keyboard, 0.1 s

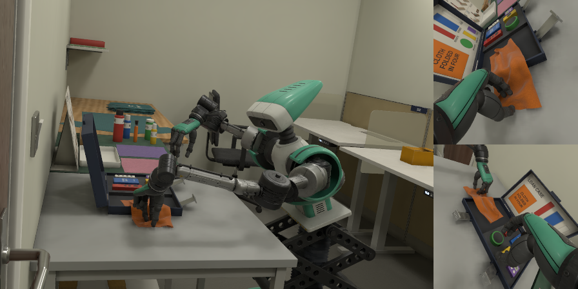R -83 386 1738, -8 99 -11, -64 -14 -75, 44, tips 15 17 124, 24 76 126, 6 77 126, -10 40 66, -21 39 60. L -141 526 1404, -1 100 3, 50 3 -87, 21, tips 14 -21 125, 24 -56 126, 6 -60 125, -10 -40 66, -22 -39 60. Base. Camera 541, 2 19 98, 99 -12 0

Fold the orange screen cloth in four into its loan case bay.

R> x1 L> a1 w1 x11 thumb 0 -2 0 index 0 2 0 middle 0 2 0
